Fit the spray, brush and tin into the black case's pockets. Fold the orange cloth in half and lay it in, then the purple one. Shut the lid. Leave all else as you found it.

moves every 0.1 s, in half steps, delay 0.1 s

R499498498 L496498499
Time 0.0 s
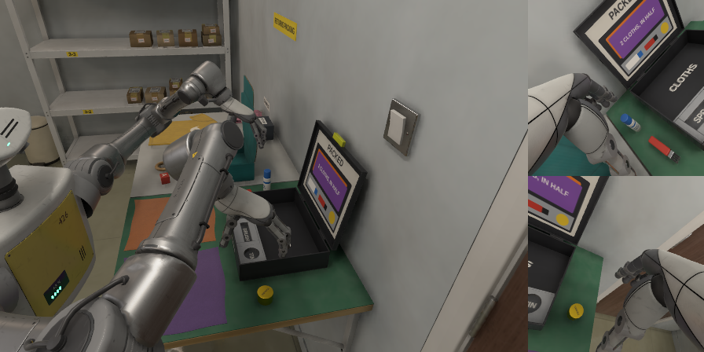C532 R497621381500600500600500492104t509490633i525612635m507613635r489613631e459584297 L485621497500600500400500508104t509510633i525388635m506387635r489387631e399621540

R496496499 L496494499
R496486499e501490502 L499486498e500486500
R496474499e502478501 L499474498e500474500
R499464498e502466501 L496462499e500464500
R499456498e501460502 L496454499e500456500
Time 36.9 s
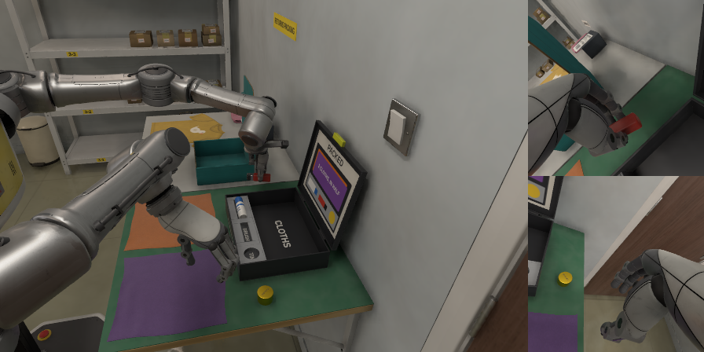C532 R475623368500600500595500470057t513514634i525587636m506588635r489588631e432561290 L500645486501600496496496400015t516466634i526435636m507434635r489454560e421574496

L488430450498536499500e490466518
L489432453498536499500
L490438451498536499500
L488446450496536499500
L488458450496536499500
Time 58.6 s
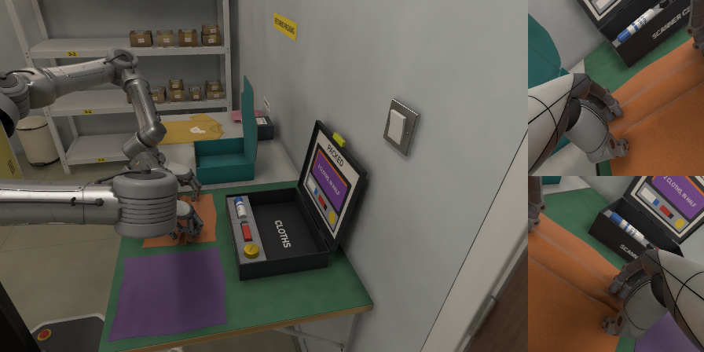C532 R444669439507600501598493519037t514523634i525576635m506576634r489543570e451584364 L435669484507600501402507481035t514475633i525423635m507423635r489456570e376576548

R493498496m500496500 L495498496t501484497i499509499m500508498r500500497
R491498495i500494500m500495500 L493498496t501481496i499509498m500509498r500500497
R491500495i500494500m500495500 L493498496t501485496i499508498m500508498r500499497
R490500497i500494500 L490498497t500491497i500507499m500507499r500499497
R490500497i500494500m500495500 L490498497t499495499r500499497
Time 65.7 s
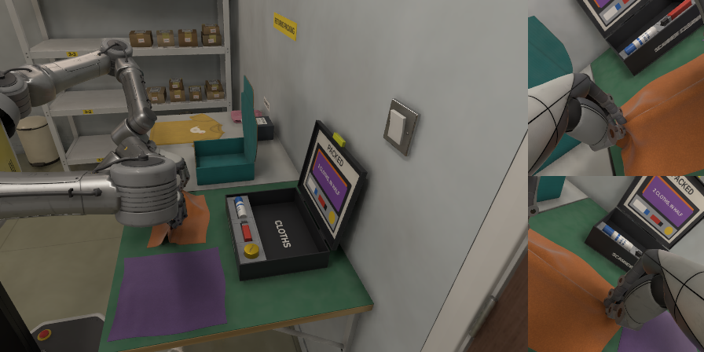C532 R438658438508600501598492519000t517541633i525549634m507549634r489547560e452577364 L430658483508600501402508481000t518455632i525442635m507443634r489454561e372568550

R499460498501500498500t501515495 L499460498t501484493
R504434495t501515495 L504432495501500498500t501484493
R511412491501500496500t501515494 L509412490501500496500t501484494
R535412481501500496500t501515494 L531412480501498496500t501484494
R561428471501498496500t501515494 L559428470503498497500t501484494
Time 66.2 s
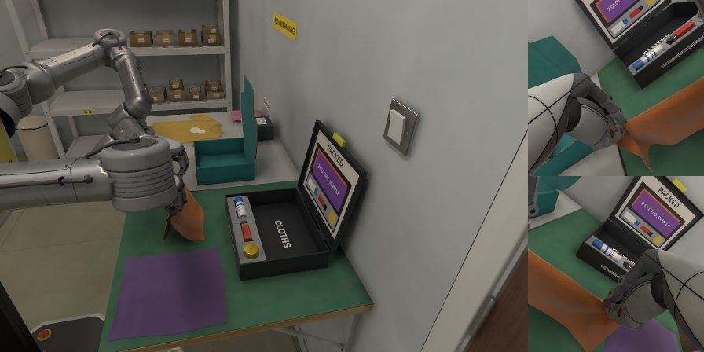C532 R441643437510599502598490519000t517541633i525549634m507549634r489547560e452568362 L432643482510600502402510481000t518455632i525442635m507443634r489454561e370560550

R585448463t501515494 L583448461t501485493
R595464458501498498500t501515494 L593462457501498498500t501485493e567486460
R596472459t501515494 L593470457t501485493
R595472458501498496500t501515494 L590472459501498496500t501484494
R596474460t501515495 L591476461t501484494
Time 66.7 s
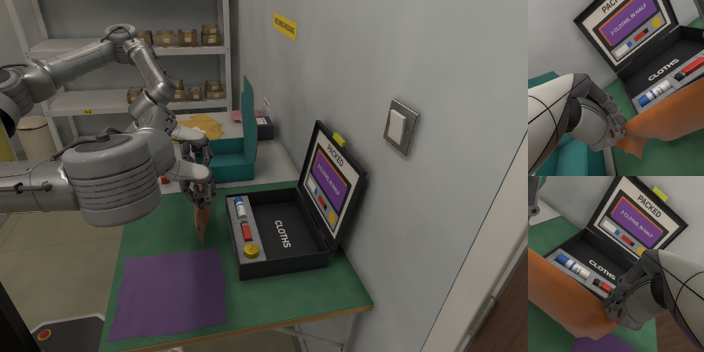C532 R465631428512599502597488521000t517541633i525549634m507549634r489547560e451557342 L455631473511599503403511480000t518455632i525442635m507443634r489454561e384555540

R597480463502500494500t501515495 L597480465500500494500t501484493
R599486472502500494500t501515494 L599486472500500492500t501484493
R597492477502498494500t501515494 L596494479500498492500t501484493
R595498483502500492500t501515494 L595500485500500492500t501484493
R594504487503500490500t501515494 L593504489501500490500t501484493
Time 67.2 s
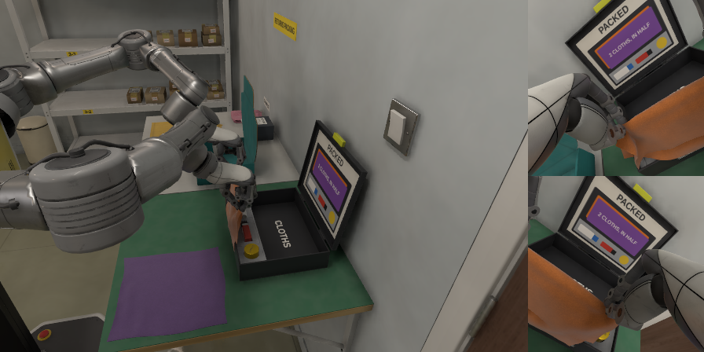C532 R492628420516599503596484522000t517541633i525549634m507549634r489547560e449556330 L482628465515599504403515479000t518455632i525442635m507443634r489454561e399556528

R580520491502500492500t501515494 L582518492501500490500t501484493
R562540494502500492500t501515494 L562540494501500490500t501484494
R537556497502500492500t501515494 L538558499503500490500t501484494
R513566500502500492500t501515494 L515568500502500492500t501484493
R505570504502500492500t501514495 L506568502500500492500t501484493
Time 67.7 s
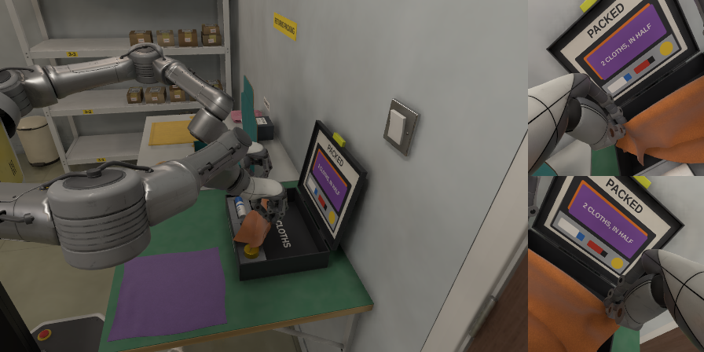C532 R509637419521598504595478522000t517541633i525549634m507549634r489547560e450563331 L500637463521598506405521479000t518454633i525442635m507443634r489454561e408564519

R511566505502500492500t501515495 L511568505500500492500t501484493
R521560506502500492500t501515494 L521562506500500492500t501484493i498510496
R531554507503500490500t501515494 L531554507503500490500t501484493
R535548509503500490500t501515494 L535546509503500490500t501484493
R536542507503500490500t501515494 L535540509501500490500t501484494
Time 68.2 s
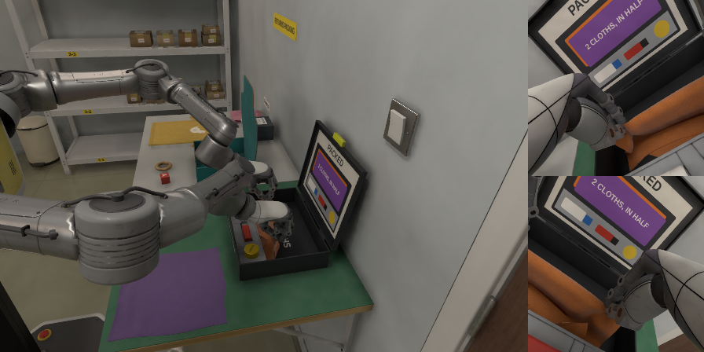C532 R516654420528596506594472521000t517541633i525549634m507549634r489547560e452575335 L506654465527596507406528480000t518454633i525442635m507443634r489454561e411576515

R531536507503500490500t501515495 L533538508501500490500t501484494
R529532507500500492500t501515495 L531532509502500492500t501484493
R527528508500500494500t501515495 L527528506502500494500t501484493m499509496
R525524508502500494500t501515494 L525524506502500494500t501484493i498511496
R515516505t501515494 L515516505502500494500t501485493
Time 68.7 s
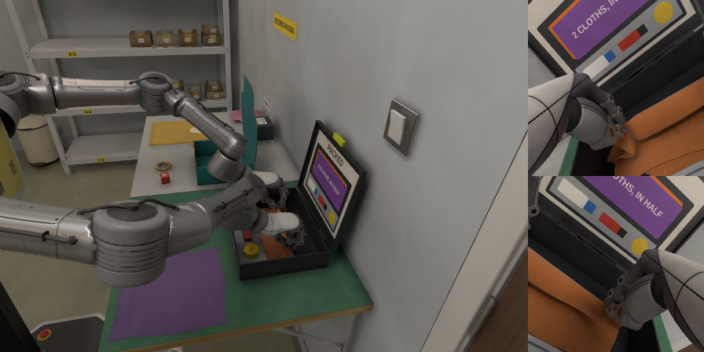C532 R525663422533594507592466521000t517541633i525549634m507549634r489547560e452584341 L515663467533594508408534480000t518454633i525441635m506444634r489454561e414585510

R506506502501500496500t501515494 L503506503t501484493
Rt501515494 Lt501484493
Rt501515494 Lt501484493
Rt501515494 L498498499t501484493
Rt501515494 Lt501484493
Rt501515494 Lt501484493
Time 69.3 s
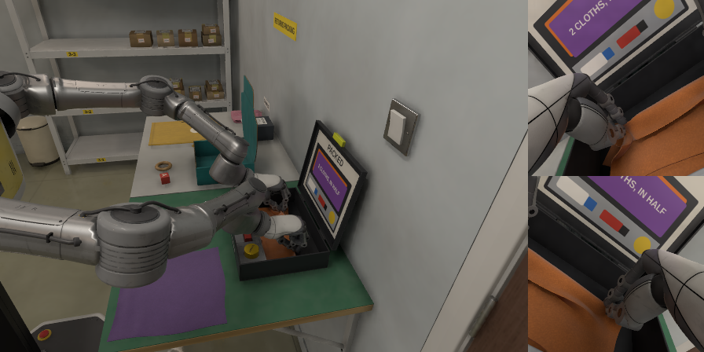C532 R527665423535593508591464521000t517541633i525549634m507549634r489547560e452586343 L517665468534594508409535480000t518454633i525442635m506444634r489454561e414587508

Rt501515494 Lt501484493
Rt501514495i497492497 Lt501485494
Rt500510497i499499499m499499498r500498503 Lt500491497i499505498m501503498r500501502
Rt500501500i501508501m500509501r500497507 Lt499502500i500498499m501496500r500501506
Rt499496502i501510501m500516502r500498506 Lt498508501i500494500m501491501r501504508
Rt499495502i502512501m501513502r500499506 Lt498510502i500494500m500491501r500502508
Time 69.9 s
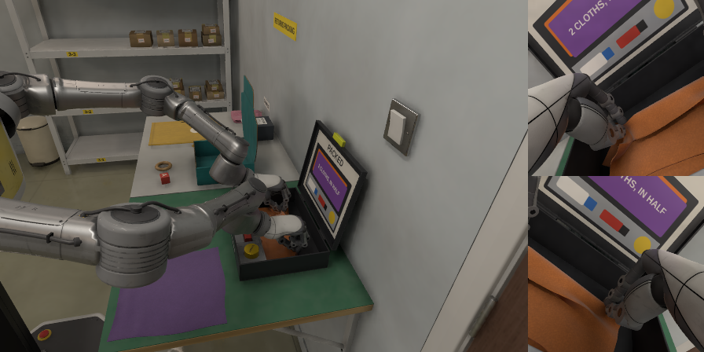C532 R527665423535593508591464521000t517542633i525552635m506550633r489545564e452586343 L517665468534594508409535480000t518455633i526441635m507443634r489455563e414587508

Ri501509501m500508501r500499505
Lt500503501m500499501
hold
R500498500 L500498500m500501500
R510496503501500498500 L512496502499500498500
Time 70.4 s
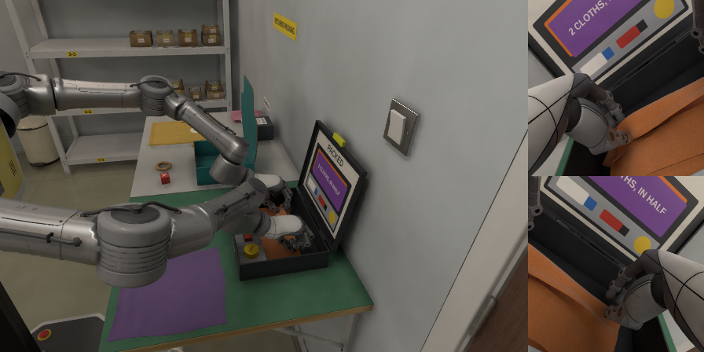C532 R527665423535593508591464521011t516537635i526564636m507565635r489543571e452586343 L517665468534594508409535480013t516464635i526435635m507435636r489457571e414587508

R520494504501500496500 L522496505499500496500
R525492506502502494500 L527492506500500494500t500499500
R525484506 L525484506502500494500
R513464504 L514464502501500498500
R502444501499500502500 L500444500499500502500
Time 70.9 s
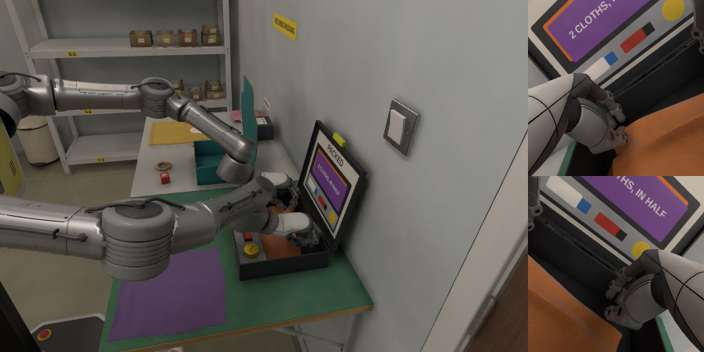C532 R533662424538592508590462520011t516537635i526564636m507565635r489543571e452587346 L524663469537592509410538480012t516463635i526435635m507436635r489457571e416587505

R489424496498500506500 L488424498498500506500
R480416496497500510500 L480416496497500510500
R482428497497498510500 L480430496496500511500
R487452496498500508500 L486452498
R492478498500500506500 L494478500501500504500
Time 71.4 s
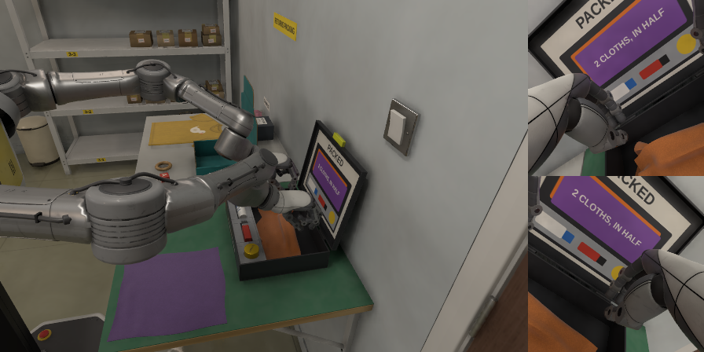C532 R530644424532594507592467521011t516537635i526564636m507565635r489543571e453574342 L520645468532595507408532480012t516463635i526435635m507435635r489457571e415575509

hold
R498498499 L498498499499502502500
L496498499
hold
hold
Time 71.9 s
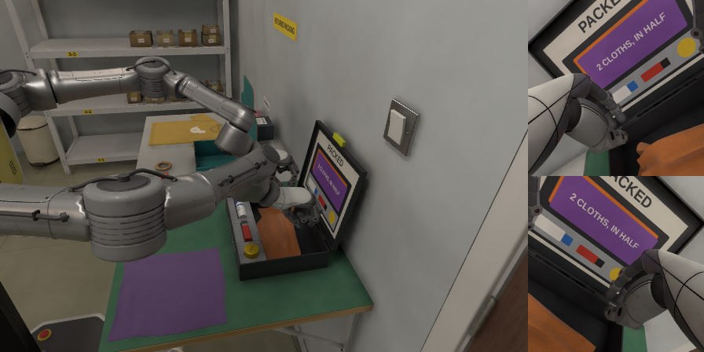C532 R530643424530595507593469521011t516537635i526564636m507565635r489543571e452572341 L520643468530595507407531480012t516463635i526435635m507435635r489457571e414573510

hold
L498498501
hold
L496498501
hold
hold
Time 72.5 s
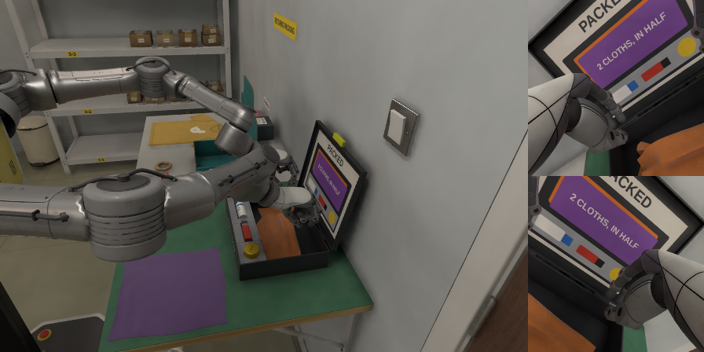C532 R530643424530595507593469521011t516537635i526564636m507565635r489543571e452572341 L520643469530595507407531480012t516463635i526435635m507435635r489457571e414573510

R498496499
R498492499498500506500 L496492499498498506500
R496486499496500513500 L496484499498498514500
R494478498495500522500 L496478499495500522500
R494474498494500525500 L494474498494500525500
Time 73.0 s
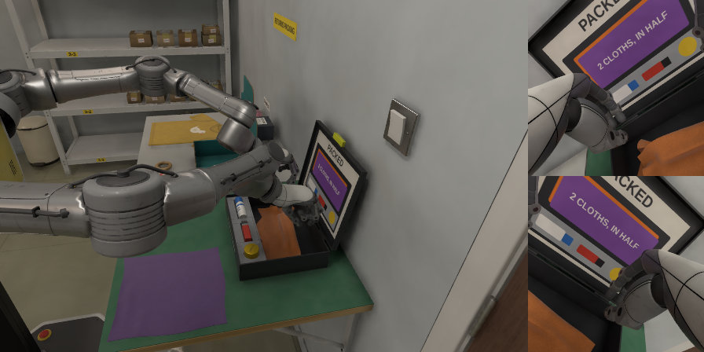C532 R529642423524597505595476521011t516537635i526564636m507565635r489543571e452571342 L519642469523597506405524479012t516463635i526435635m507435635r489457571e415571510

R496474501494500525500 L494472498494500525500
R494476500494500525500 L496474499494500525500
R494480500496500520500 L496480499494500519500
R496486499498500514500 L496486499496500513500
R496490499500500508500 L496492499
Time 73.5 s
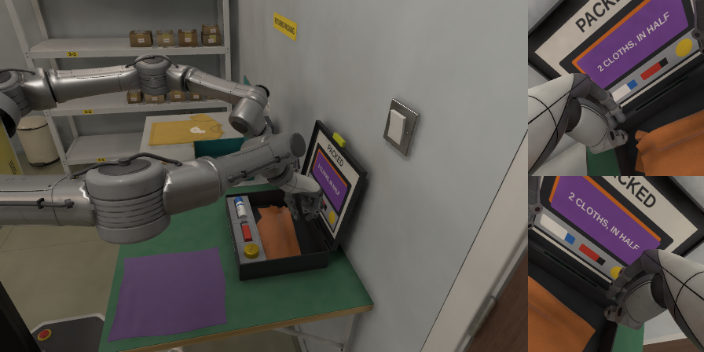C532 R528636423503600500598497522011t516537635i526564636m507565635r489543571e453568346 L518636468502600500402502478012t516463635i526435635m507435635r489457571e417569506

L496494499499500502500
hold
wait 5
R496498501
hold
hold
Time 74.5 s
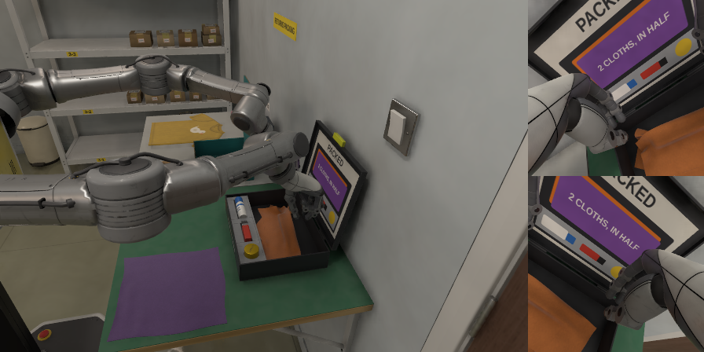C532 R527636423500600500598500522011t516537635i526564636m507565635r489543571e453568347 L518636468500600500402500478012t516463635i526435635m507435635r489457571e417569505

hold
R488516498501500496500
R478538497503500490500
R470558495503502484500
R466568496503502482500
R463572497505500485500
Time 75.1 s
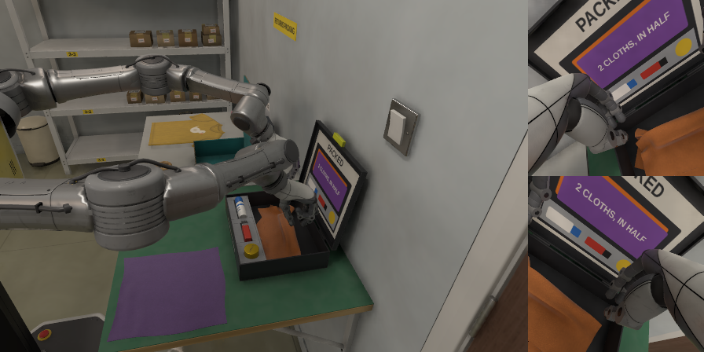C532 R524643423507600501598493521011t516537635i526564636m507565635r489543571e453570344 L518636468500600500402500478012t516463635i526435635m507435635r489457571e417569505

R468568496504500489500
R476560497500500492500
R482554497499500496500
R486546498501500498500
R490538497
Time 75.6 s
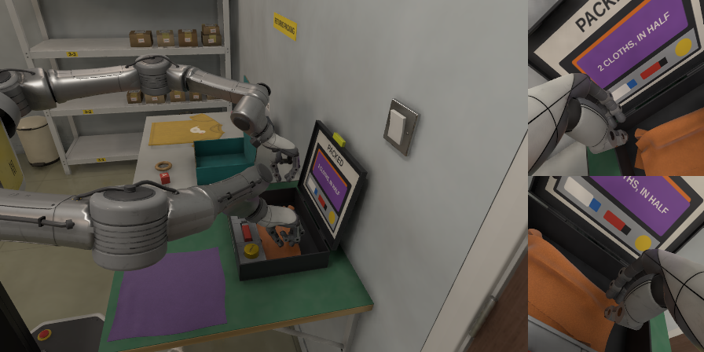C532 R518661422517599503596483521011t516537635i526564636m507565635r489543571e452578342 L518636468500600500402500478012t516463635i526435635m507435635r489457571e417569505

R494528498
R496520499
hold
Rt500499500
hold
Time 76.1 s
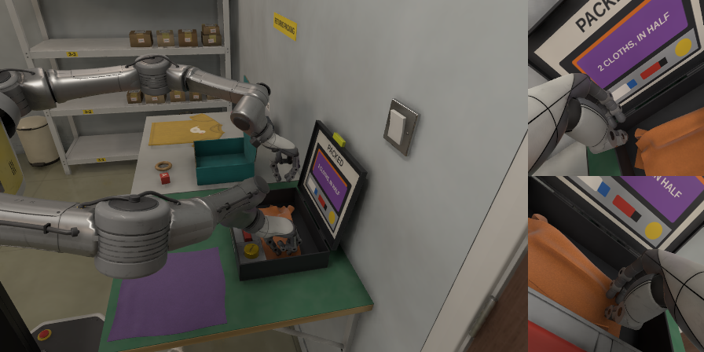C532 R517668422517598504596483521010t516538634i526564636m507565635r489543571e452582343 L518635468500600500402500478012t516463635i526435635m507435635r489457571e417569505

R498502499t500498500
R500502500
R508502500
R519502500t500498501
R525502499
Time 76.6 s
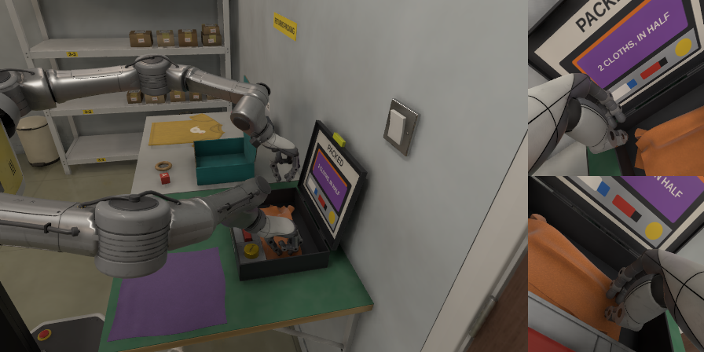C532 R518668422517599504596483521011t516537634i526564636m507565635r489543571e452582343 L518636468500600500402500478012t516463635i526435635m507435635r489457571e417569505

R525502499t500498501
R525502499
R526502497t500498500
R525502499
R521502498
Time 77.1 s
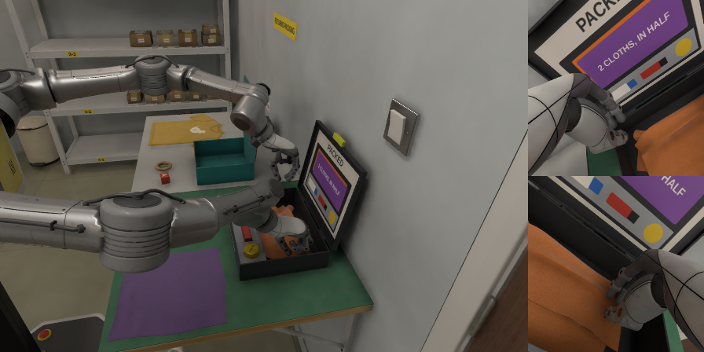C532 R526668422516599504596483521012t516536634i526564636m507565635r489543571e452583346 L518636468500600500402500478012t516463635i526435635m507435635r489457571e417569505

R513500500
hold
Rt500499501
hold
Rt499497501i500502500m500502500 L496500499t500502500i500499500m500498500
R496490499t499493500i500506500m500505500 L496506501503506497500t499505499i500495500m500495500
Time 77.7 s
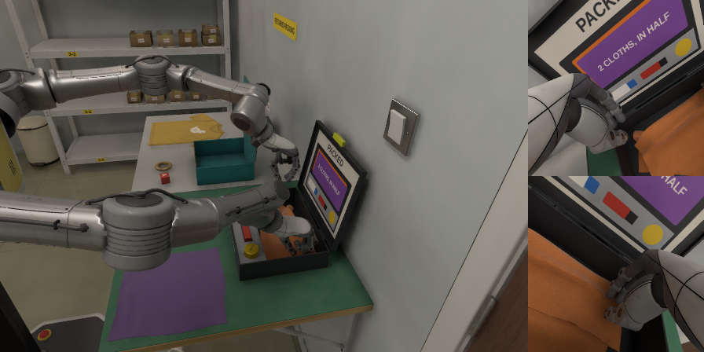C532 R528667422517599504596483521012t516536635i526564636m507565635r489543571e452584348 L518636468500600500402500478012t516463635i526435635m507435635r489457571e417569505

R496476499t498488500i500509500m500508500 L493514502505512491500t499508499i500492500m500492500
R497468497498496499500t498487499i500510500m500510500 L491520501506516487500t498510500i500490500m500490500
R495470496498494499500t499491499i500511499m500511500 L487522500506518487500t498511500i500490500m500489500
R493482496498492499500i500508500 L487524502508518488500t498511500i500490500m500489500
R497492495498490499500 L489524503509518486500t498511500i500489500m500489500
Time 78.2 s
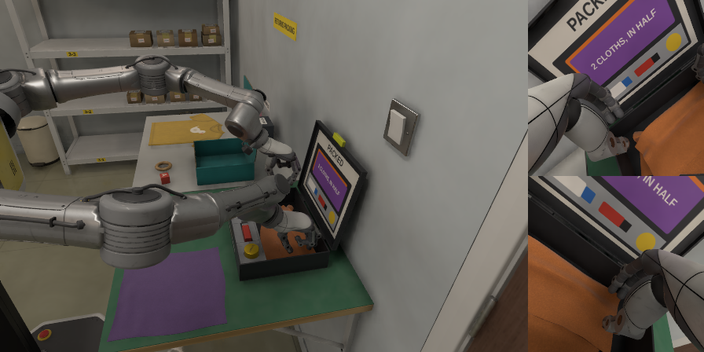C532 R528662422517599503596483523039t514522634i526577636m507577635r489543571e452580346 L517640469508600504401509489035t514475634i526423635m507423635r489457571e415571509

R500498494498488501500 L491524501507518485500t499509500i500491500m500492500
R498500493498488501500 L491524503506518487500
R498500493496490501500 L489524503506518487500
R495498494496490501500 L489526503506518487500
R495498494498488499500 L492534506505516489500
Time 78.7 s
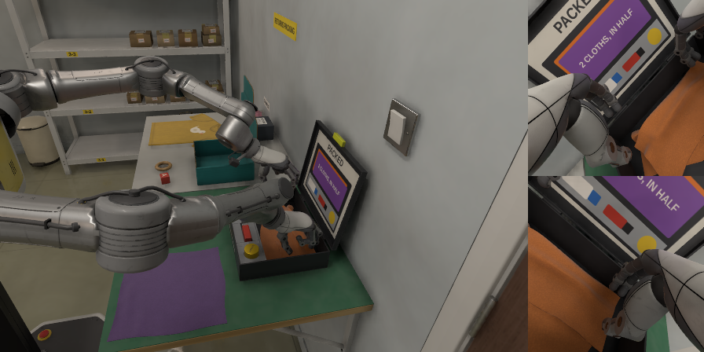C532 R528662420516599502593484533044t514520634i526581636m507581635r489543571e452580344 L515647470522597508403521507059t512487634i526411635m507412635r489457571e411574515

R497500495498488499500 L498542506505512491500
R498500493498488501500 L503544505
R498500493496490501500 L506544506
R497504495498492501500 L506540508501500498500
R497510497500494500500 L502534507
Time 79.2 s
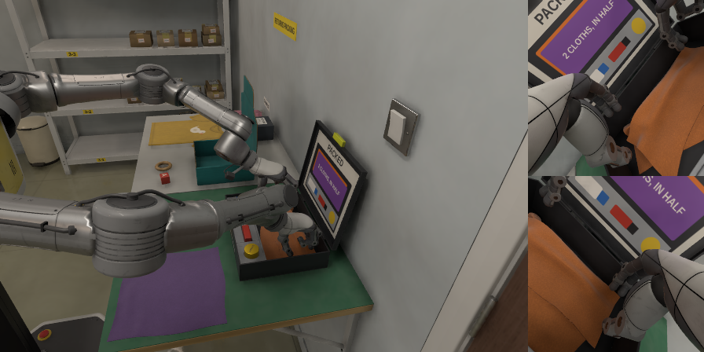C532 R528662419516599500589486543044t514520634i526581636m507581635r489543571e452580341 L516658471528595510405527516059t512487634i526411635m507412635r489457571e411581516

R496512499500496500500 L501524502
R496510499 L498516499
R496510499 L496512499
R496510499 L496510499
R496510499 L496508499
